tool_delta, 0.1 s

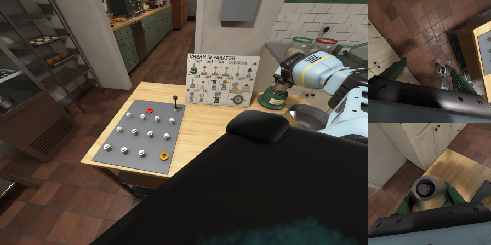R 598 389 671, 49 74 46, 66 3 -75, 71. L -567 216 -42, 0 100 0, 77 0 64, 110. Base. Head -40 48. Camera 1376, 0 74 67, 100 0 0

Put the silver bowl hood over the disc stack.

R495500504500500500490 L500500500
